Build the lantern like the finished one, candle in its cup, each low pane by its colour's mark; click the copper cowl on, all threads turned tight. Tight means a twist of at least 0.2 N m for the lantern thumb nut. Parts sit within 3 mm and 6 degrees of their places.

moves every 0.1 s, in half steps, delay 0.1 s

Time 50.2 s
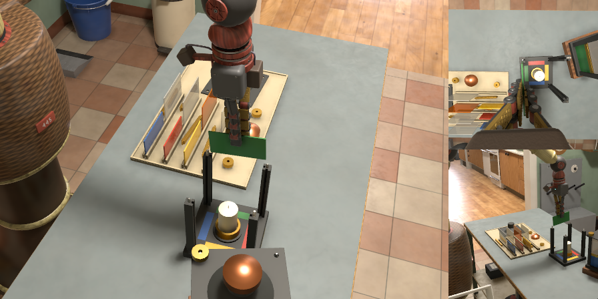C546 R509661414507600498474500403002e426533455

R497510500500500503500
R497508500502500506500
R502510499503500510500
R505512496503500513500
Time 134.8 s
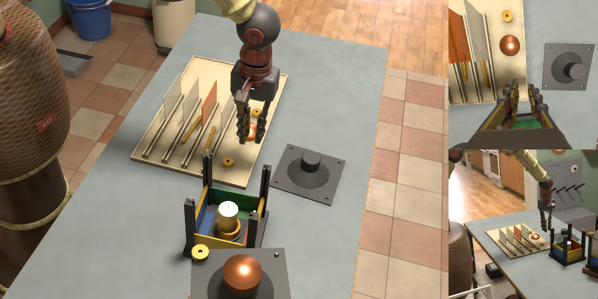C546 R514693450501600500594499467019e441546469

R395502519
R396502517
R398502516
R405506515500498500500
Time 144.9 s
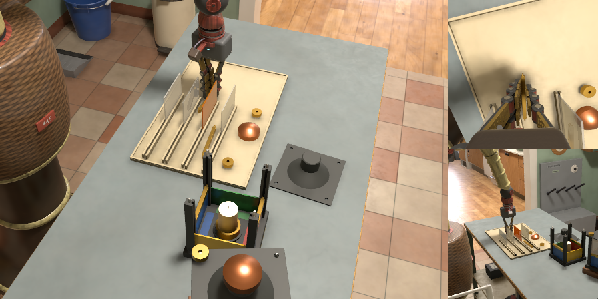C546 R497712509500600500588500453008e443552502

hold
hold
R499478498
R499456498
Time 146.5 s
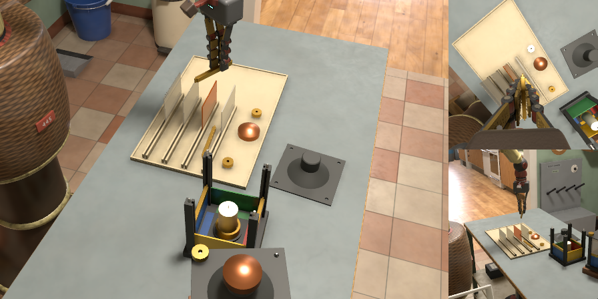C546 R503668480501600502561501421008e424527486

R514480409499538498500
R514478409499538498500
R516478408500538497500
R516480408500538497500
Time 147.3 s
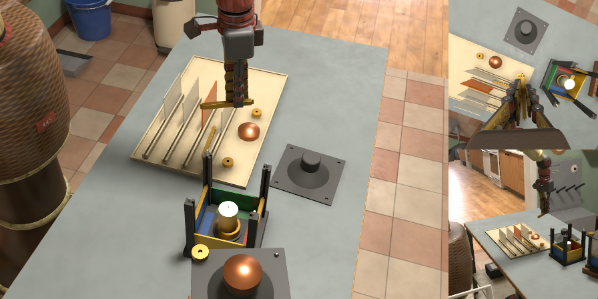C546 R511660440505600501507500400008e426529468

R514480412500536497500
R512484419499534498500
R511500433497528497500
R508514451497520497500
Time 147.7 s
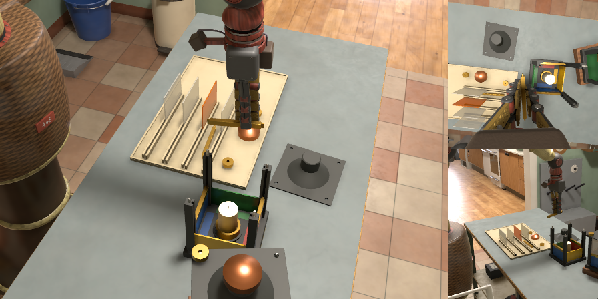C546 R515658420507600499479500402008e428533459

R501526473497512497500
R499524490
R497514497
hold
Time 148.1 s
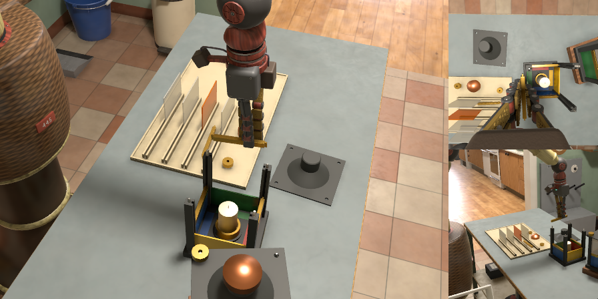C546 R515664417508600497474500403008e430536457

hold
hold
hold
R495502485
R492506472
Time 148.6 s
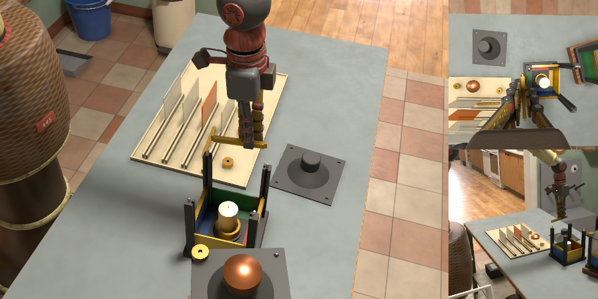C546 R515664416508600497474499403008e430536456

R492508475502500499500
R495508488
R496512498
R497516503
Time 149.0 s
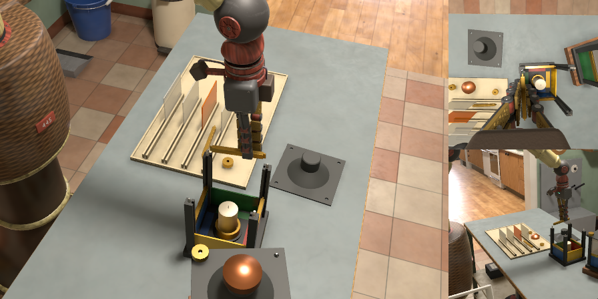C546 R515667412509600498474500403008e430538454

R497518503
R496518501
R496512498500500503500
R494508500502500506500
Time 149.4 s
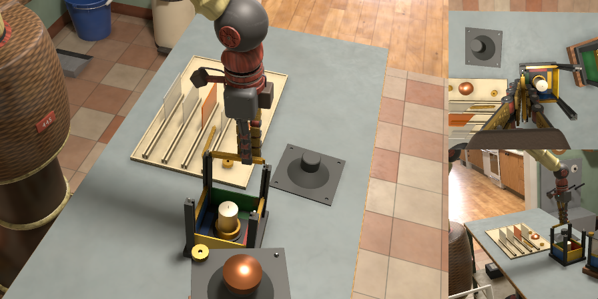C546 R515671412508600498474500403008e432540453

R499510498503500510500
R502516499503500513500
R500512500
Re519508492
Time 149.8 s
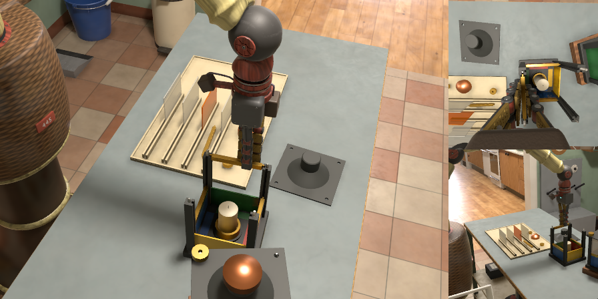C546 R515674412500600500474500403008e436544452

hold
hold
R496510498
R499528498
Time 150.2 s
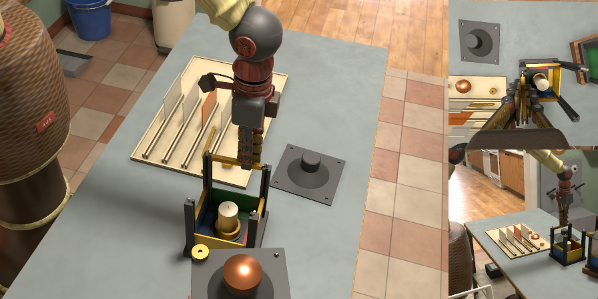C546 R515675412501600500474500403008e437545451

R499548498
R499558498
R497560500500500500500
R496554501
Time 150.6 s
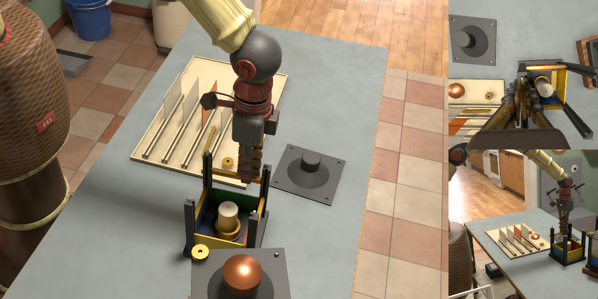C546 R515687412500600500474500403008e441552449

R497540500
R494526500
R496516498
R497514500500500500511
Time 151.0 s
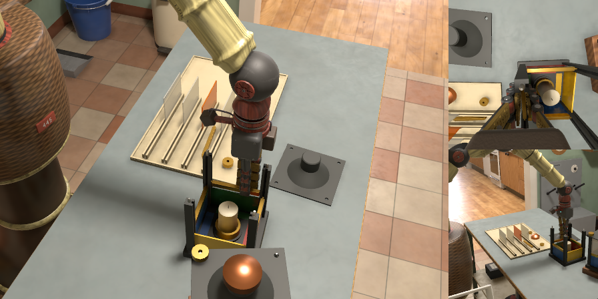C546 R515694412500600500474500403008e443555448

R497508500
hold
hold
hold
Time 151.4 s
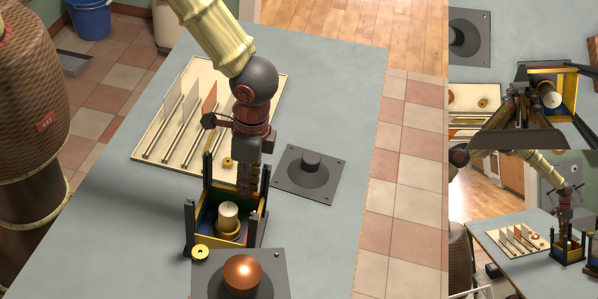C546 R515696412500600500474500403010e443557448

hold
hold
hold
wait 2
R497482500500502500500
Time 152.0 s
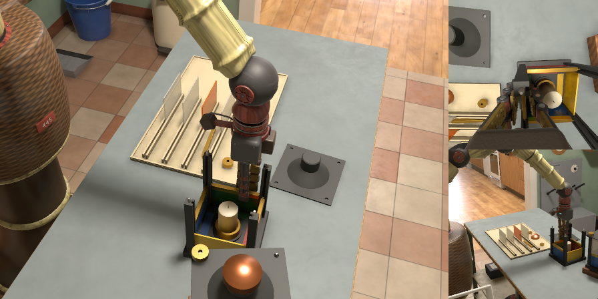C546 R515696412500600500474500403019e443557448

R497466500500506500500
R497448500502516499500
R494440502502524499500
R494430505500532500500
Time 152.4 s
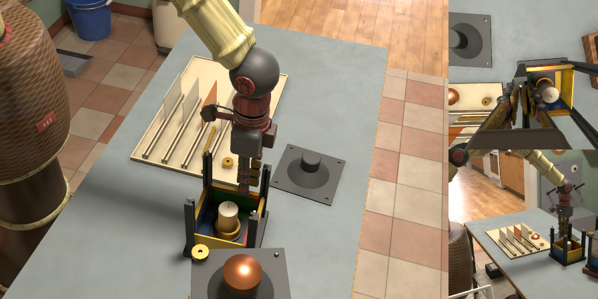C546 R515689412500600500466500406019e440551449

R488428510500536500500
R485430516500538500500
R478438521501538502481
R475448526500538500500
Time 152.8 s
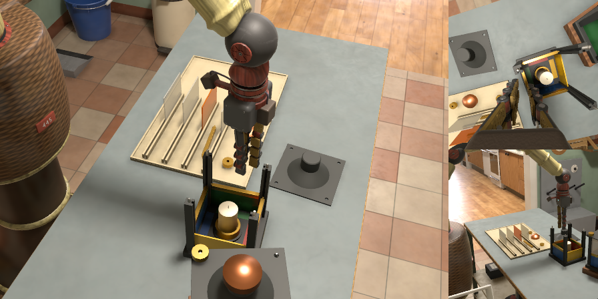C546 R513674415500600500442500418019e434541454

R470456533500538500500
R466466540503538500500
R463478542503534500500
R464488538501528502500
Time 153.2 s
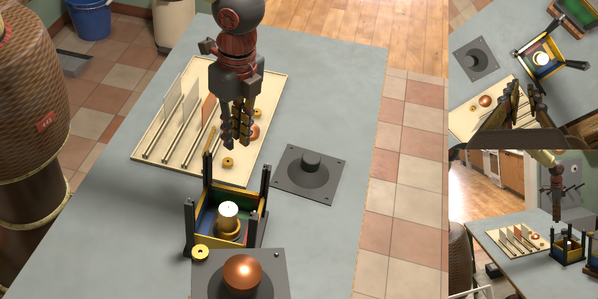C546 R506666423501600500422500438012e428533459

R469494532501522502500
R478498524500516500500
R482500518500512500500
R477502525501514502500
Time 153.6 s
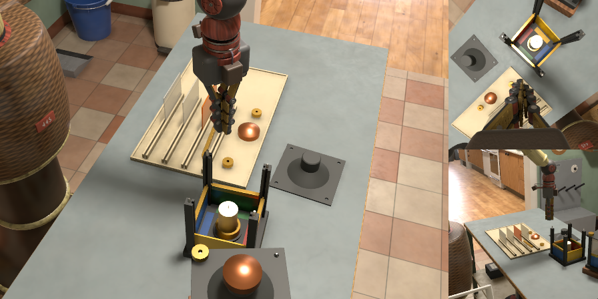C546 R501666430500600499413500451000e425530462

R470508533503520500500
R463516540502528499500
R461524541500536500500
R464538538500538500500
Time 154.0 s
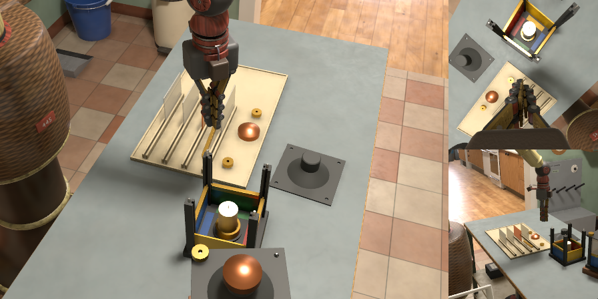C546 R495669437500600500406500467000e422528466

R472546532502538499500
R477556525502538499500
R481562521500538500500
R485570516501538502500
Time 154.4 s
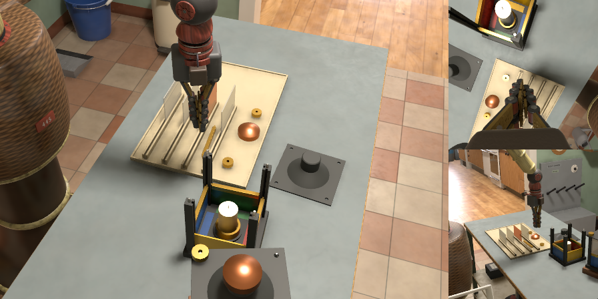C546 R489680444500600500400500496000e425532467

R489572509502538499500
R493570504502534499500
R497562500499530498500
R496546498499522498500
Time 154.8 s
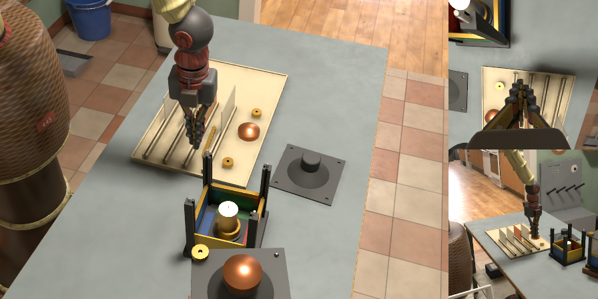C546 R488696446500600500403500522000e433541465

R494530500502514499500
R497510500502508499500
hold
hold
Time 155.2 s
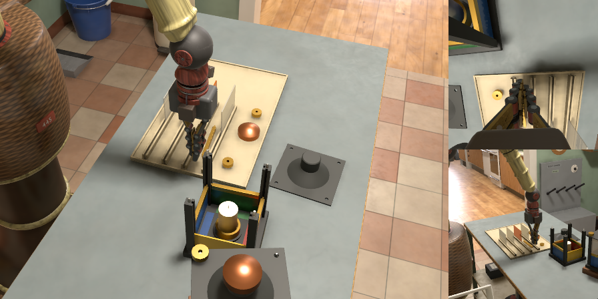C546 R488703446500600500405500532000e435544464

hold
R498510501
R500524506
R498534504
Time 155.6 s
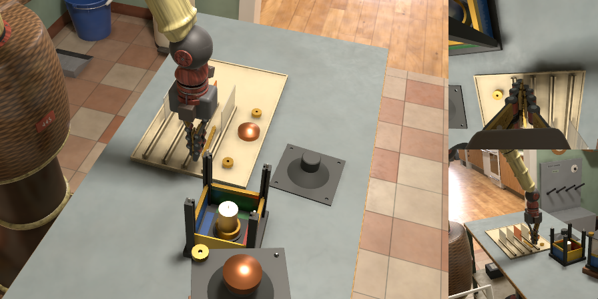C546 R488704446500600500405500532000e436546464

R498532501
R497528500
R497518500
R498508507
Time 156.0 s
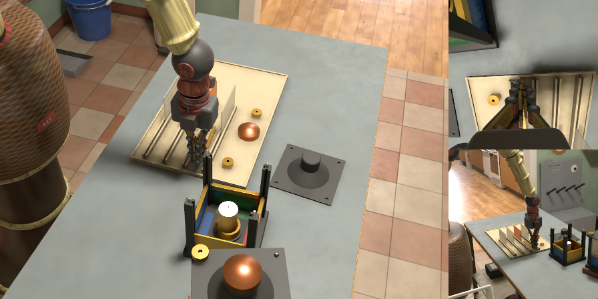C546 R488712447500600500405500532000e439550463

R503500516
R506496529
R510496539
R515496548
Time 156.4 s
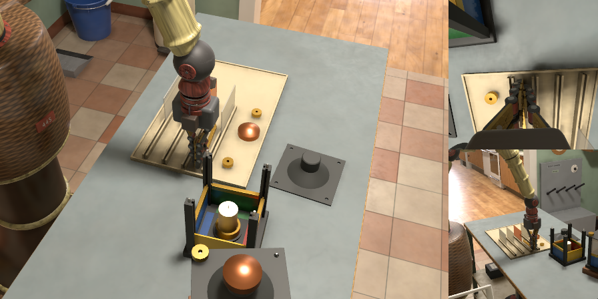C546 R489712451500600500405500532000e440551467

R517496554
R517496557
R517496557
R515498558
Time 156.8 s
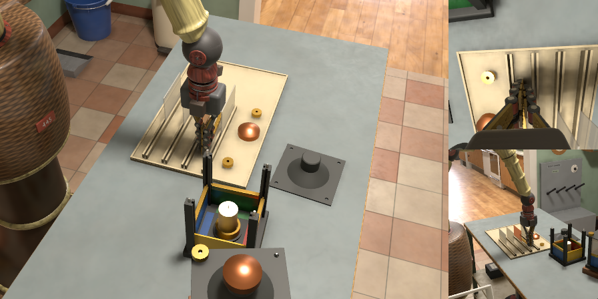C546 R493712463500600500405500532000e443551474

R515498558
R517496557
R517496557
R517496557
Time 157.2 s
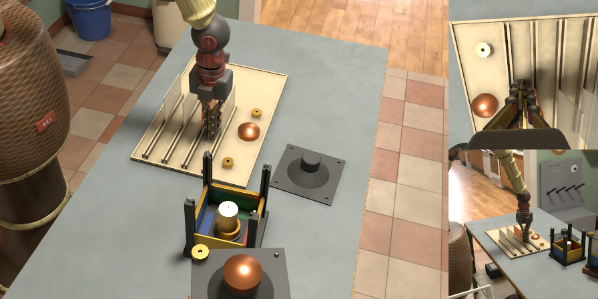C546 R498712476500600500405500532000e445552482

R516496555
R514496544
R508494530
R500486513
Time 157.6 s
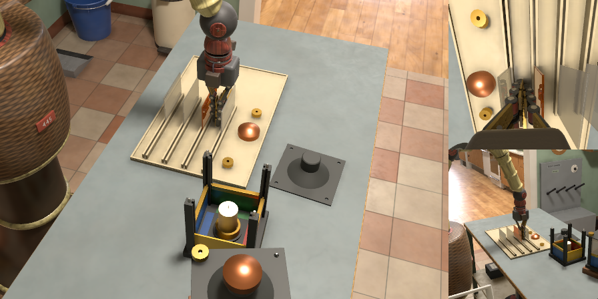C546 R501712486500600499405500532000e446553488

R497476500
R496468495
R499462498
R498464501
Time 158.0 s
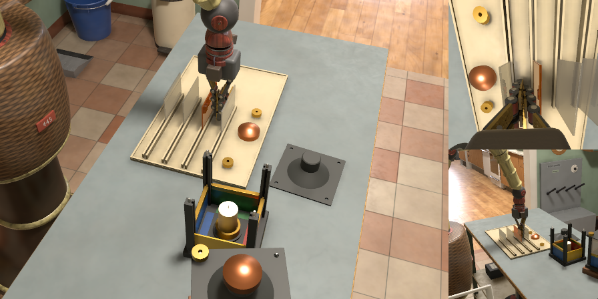C546 R501708487500600500405500532000e443549488

R498466501
R497456503
R501438507500500500519
R504422520
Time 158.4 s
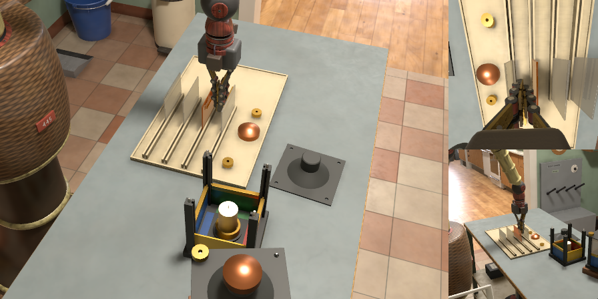C546 R502699488500600500405500532000e439542489

R506418532
R508430538
R510450539
R508470530
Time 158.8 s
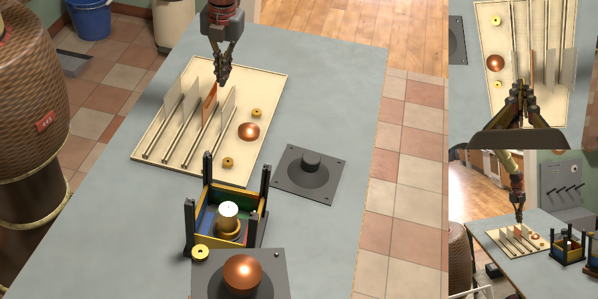C546 R503684494500600500405500532003e433535493

R508482525
R506494529
R508504538
R508532538
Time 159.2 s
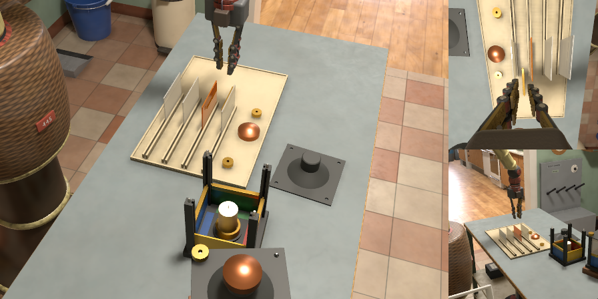C546 R506682501500600500405500532019e434535496

R508560530
R503576519
R501574507
R497558503
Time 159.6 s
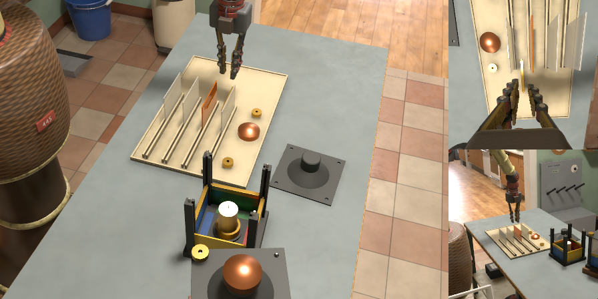C546 R508695507499600499405500532019e442545500

R497536500
R496514498
hold
R497496500
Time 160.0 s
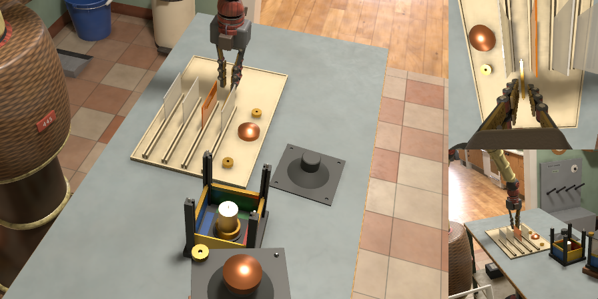C546 R508703507500600500405500532019e444549500

hold
R497498500
R499508498
R499520498
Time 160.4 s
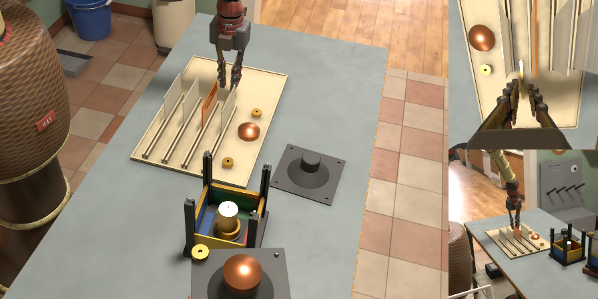C546 R508703507500600500405500532019e444550500

R497530497500498500500
R499532496
R500526497
R499518498
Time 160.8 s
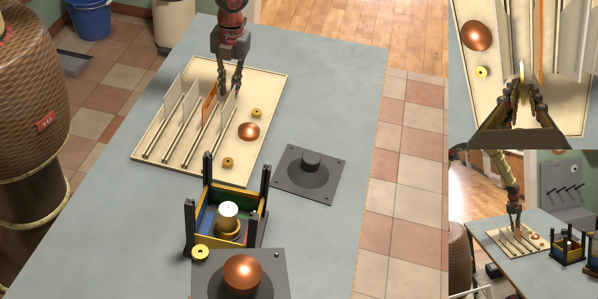C546 R508710507500600500405500531019e447554500

R497508500
hold
hold
R497496500500500500481
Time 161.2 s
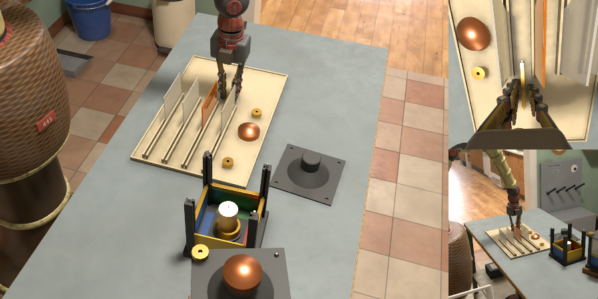C546 R508712507500600500405500531019e448556500

hold
hold
Re511500501
hold
hold
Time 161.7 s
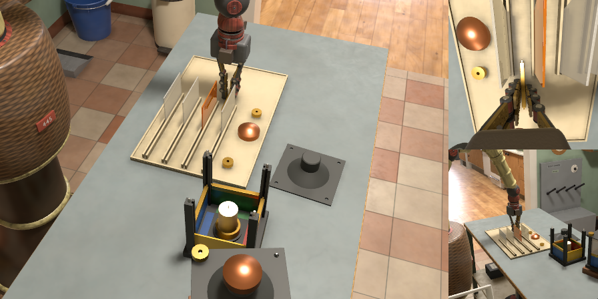C546 R508712507500600500405500531009e448556500

hold
hold
hold
hold
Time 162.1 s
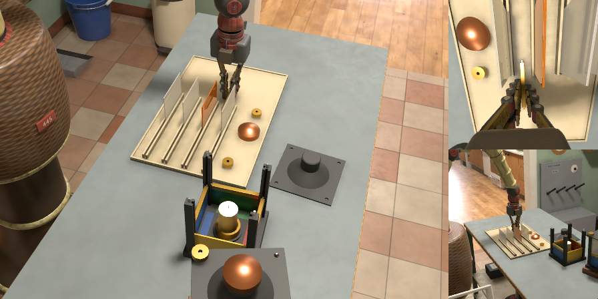C546 R508712507500600500405500531008e449555500

hold
hold
R496478498
R496458498
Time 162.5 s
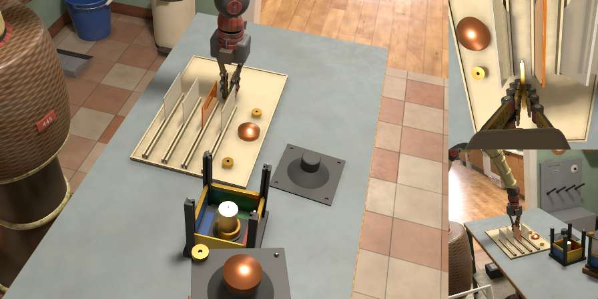C546 R508712507500600500405500531008e448554500

R499432498
R497416497
R498402491500504500500
R496396480500508500500
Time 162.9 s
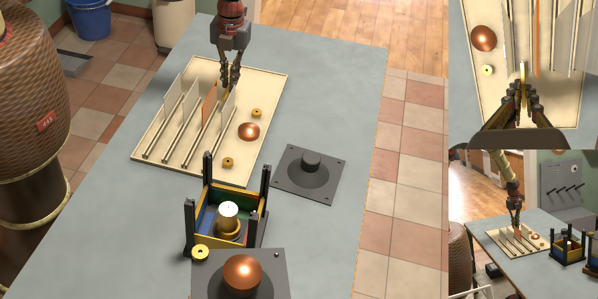C546 R508697506500600500405500531008e441543499

R494398463500512500500
R496406446501518502500
R494424426500524503500
R494440410498530501500
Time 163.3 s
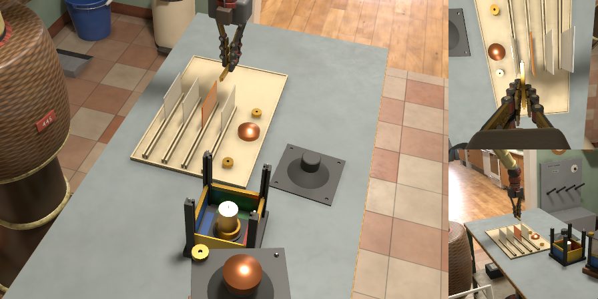C546 R508677497501600500409501542008e432532492

R494458400498534501500
R493470396498536501500
R494480395498536501500
R493482393497536503500
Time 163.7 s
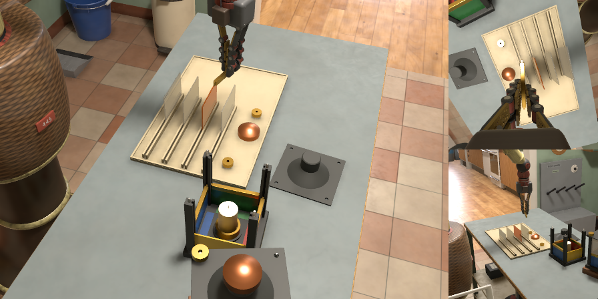C546 R507669476500600500423500563008e428529482

R493484393497536503500
R493482393496536501500
R493482393496536501500
R490484393497536503500
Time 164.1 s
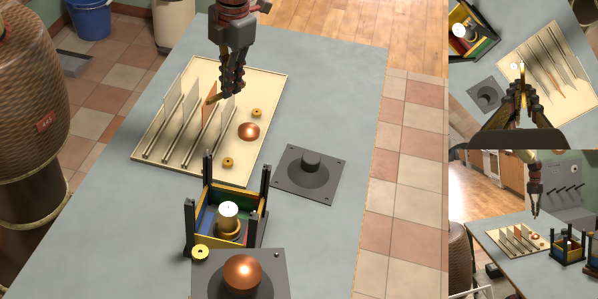C546 R506666456498600499440499580008e428529474

R493484393498538501500
R493484393498538501500
R493482393498536501500
R491484394497536503500
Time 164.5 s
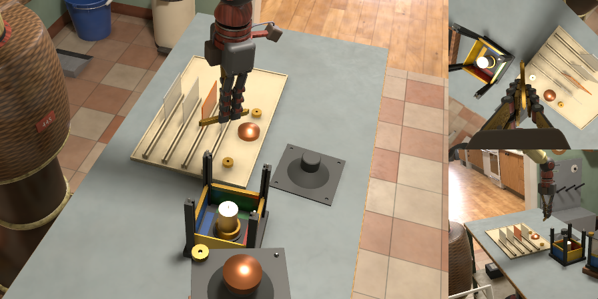C546 R505663430496600500468499595008e428532461

R491482394497536503500
R493482393498536501500
R493482393498536501500
R493484396498536501500
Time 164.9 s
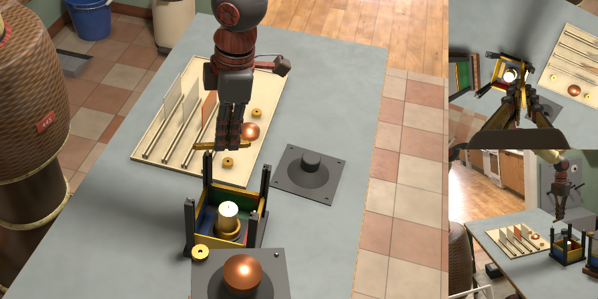C546 R504660410494600500491499600008e428535453

R494484400498534501500
R492488407498532501500
R493502427498526501500
R496518449498518501500
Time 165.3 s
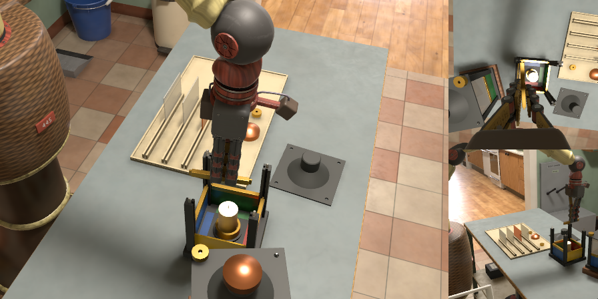C546 R503658386493600502520499598008e430543439

R497528471498510501500
R497528490498504501500
R497516500
R497500503500500500500
